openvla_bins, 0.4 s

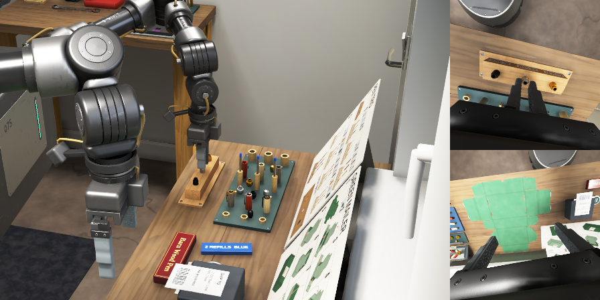R -153 135 1044, 0 87 50, 14 -49 86, 110. L -57 30 1855, 0 87 49, 26 -48 84, 14. Base. Camera 1022, 1 -87 -50

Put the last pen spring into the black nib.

128 128 128 128 128 128 255 134 122 126 128 128 128 34 128 128 128
